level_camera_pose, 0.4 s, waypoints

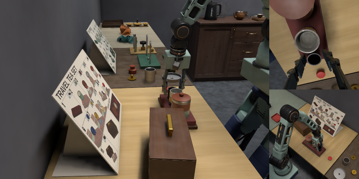R 168 442 930, -1 99 17, -100 0 -8, 55. Base. Camera 518, 0 43 90, 100 0 0
R542611482499599517400500492055 B500500500

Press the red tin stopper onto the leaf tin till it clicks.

R542607483498599517400500493055
